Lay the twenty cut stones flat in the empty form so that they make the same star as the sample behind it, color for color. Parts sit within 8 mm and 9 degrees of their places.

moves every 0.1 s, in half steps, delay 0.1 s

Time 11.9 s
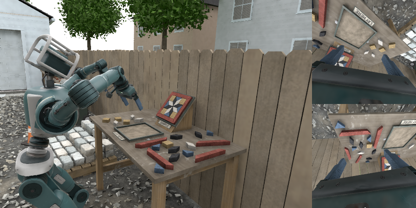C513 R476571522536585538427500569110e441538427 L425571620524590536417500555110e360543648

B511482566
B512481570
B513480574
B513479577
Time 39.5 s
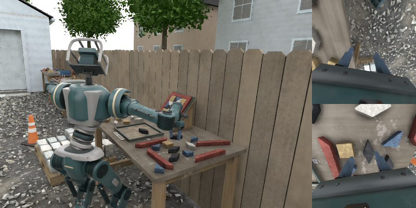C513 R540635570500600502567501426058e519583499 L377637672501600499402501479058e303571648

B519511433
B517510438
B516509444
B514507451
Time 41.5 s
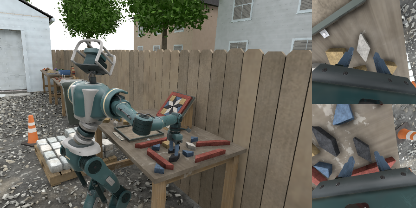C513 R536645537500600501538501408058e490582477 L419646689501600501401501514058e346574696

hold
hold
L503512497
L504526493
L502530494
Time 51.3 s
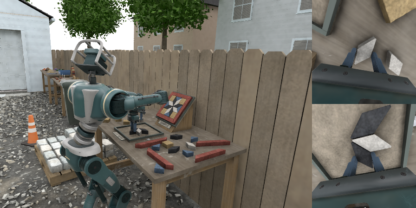C513 R464648636501600501553500415040e516571586 L470652720500600501422500563040e402582690

R500500500
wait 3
R500500500
hold
hold
R500502500500500500510 L500500500500500500504
hold
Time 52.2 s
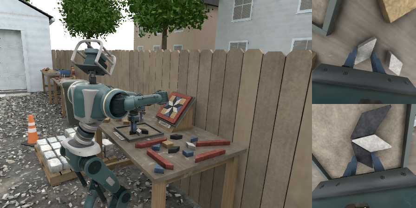C513 R464648636501600501553500415040e516571586 L470652720500600501422500563040e402582690

hold
hold
R503486497 L500490500
R508464494 L500472500
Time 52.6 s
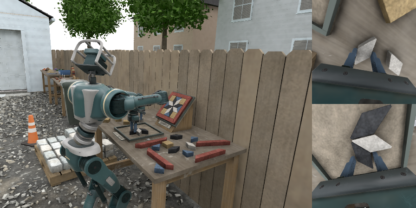C513 R464648636501600501553500415050e516571586 L469652720500600501422500563040e402582690

R527456476500496500508 L502450494
R557466446500490500500 L505436481500502500500
R579480425500486500500e549478393 L512440460500506500500
R588492417500484500500e545484379 L516456436500510500500
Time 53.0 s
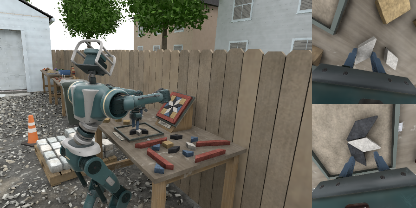C513 R473641629501600501557500418058e523566571 L470642717501600501423500564040e399576692

R588498417500484500500 L519474420500512500500
R588500417500484500500 L522488412500512500500
R588500417500486500500 L525496409500512500500
R588500417498486499500 L525498409500512500500
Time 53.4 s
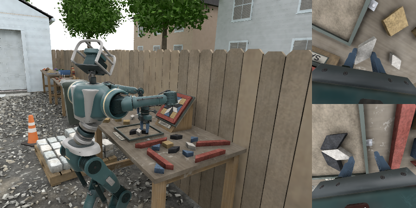C513 R492640611500600502566501425058e528566543 L474637700501600501429500570040e400573691

R590500416498484499500e489506377 L522498410500514500500
R588502417498484499500 L522498410500514500500
R588502417500484500500 L523500408500512500500
R587502416500484500500 L523500408500512500500
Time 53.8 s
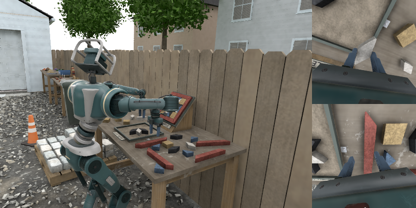C513 R511640593500600501574501433058e524569518 L479637681501600502436499577040e405572688

R590500416500486497500 L522498410500512500500
R588500417500484497500 L522498410500514500500
R582504422498486499500 L523502415499512502500
R570510433498488499500 L520504426499510502500
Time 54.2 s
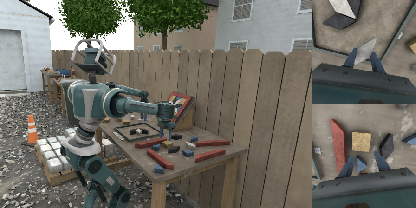C513 R529640576500600502581501442058e515573500 L484637661501600502443499582040e414573683

R552516452498490499500 L513508446498508499500
R530520473 L507510467
R513518487 L503510484500502500500
R504508495500498500500 L502506494
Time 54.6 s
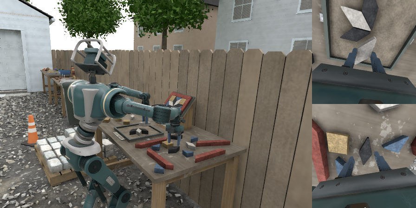C513 R539643567500600501584500446058e513574497 L486639651501600501447500585040e417574680

R501502498
hold
hold
R500514503 L503504500500500500490
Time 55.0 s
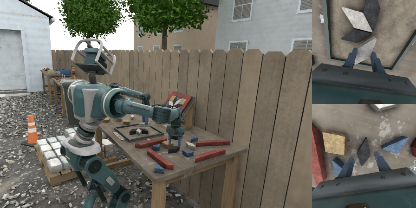C513 R539645567500600501585500447058e513574497 L486640651501600501447499585040e418574680

R501526506 L504512498
R502530504 L504524498
R499524502500500500460 L503530500
R497514500500500500460 L498530499
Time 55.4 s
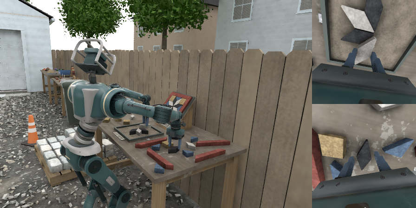C513 R539650567500600501585500447054e514574498 L487644650501600501447499585040e419576679

R500504500501500498460 L498526496
R500500500501500498460 L500518497
R500498500500500500490 L500512497
R500500500500500500490 L498508499
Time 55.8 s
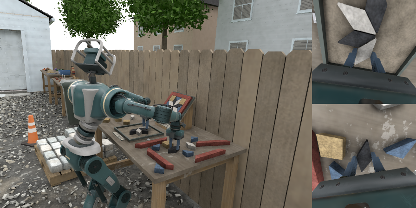C513 R539651567501600502585500447040e514575498 L487648650501600501447499585040e419579679

R500500500500500500490 L498504499
hold
L500500500
hold
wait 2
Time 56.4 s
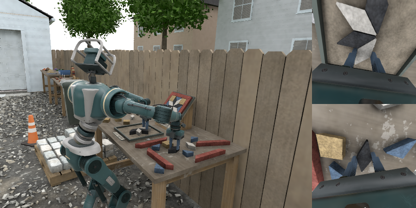C513 R539651567501600501585500447040e514575498 L487650650501600501447499585040e419579678

hold
R500498500500500500504 L500500500500500500510
hold
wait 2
R502486501 L499490502
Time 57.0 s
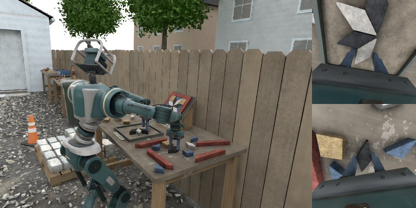C513 R539651567501600501585500447040e514575498 L487650650501600501447499585050e419579678

R500464503 L498470506500498500500
R490444515500498500500 L488460527500486500508
R476432539500496500500 L476466561500472500500e463472532
R461442566500494500500 L466478586500462500500
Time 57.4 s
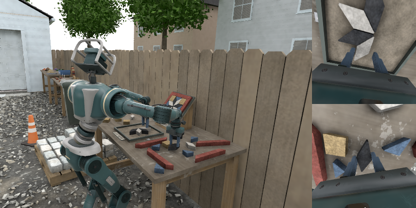C513 R538642569501600502585500447040e515574499 L485644654501600501442499581058e415575682

R446466588500492500500e536472566 L461490595500458500500
R439488600500488500500e544460588 L460498596500456500500
R436496603500488500500e543470599 L461500598500456500500
R435500605500490500500e536478607 L461500598500456500500
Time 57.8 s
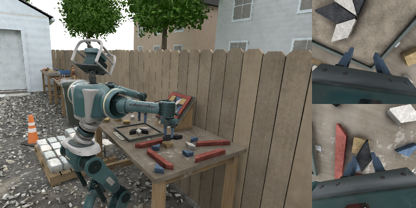C513 R527636588501600501589499454040e523568516 L477642674501600501419500559058e403573690

R434500603502490501500e528480611 L460500596500456500500
R435500605502488501500e519480616 L460502596500456500500
R436498603500488500500 L460500596500456500500
R436500603500490500500 L461502595500456500500
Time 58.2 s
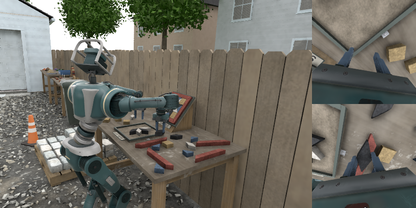C513 R514636607501600501592500460040e527564535 L470642692501600501406500534058e396573693

R436500603503490500500 L461500595500456500500
R435500605503488500500 L461500595500456500500
R435498605500488500500 L461500595500456500500
R436498603500490500500e463498612 L461502595500456500500
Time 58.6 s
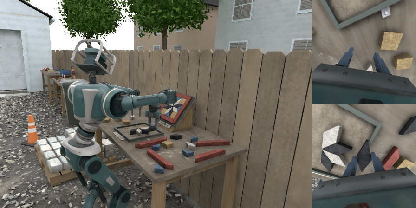C513 R499636632501600501595500469040e524564567 L461642715500600501400500498058e389575696

R436498603500490500500e454500607 L460502594500456500500
R440502596501490498500e450504596 L463506586500460500500
R447504583501490498500 L470512574500466500500
R464506563 L480516553500476500500
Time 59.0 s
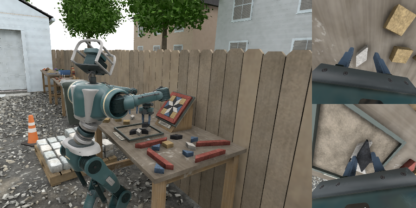C513 R485637653501600501597499476040e514565588 L453643734500600500406500467058e390577695

R477510541502496501500 L489518530503486500500
R489512520 L494514513503494500500
L497508503
hold
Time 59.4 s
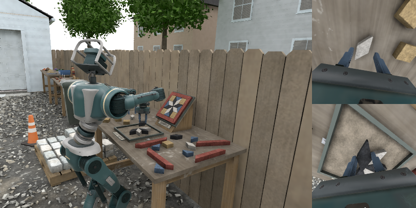C513 R481639661500600501598500478040e510567593 L451646741500600501409501458058e392579694

hold
hold
R498504499498498499490 L503514503
R498510499 L506528505
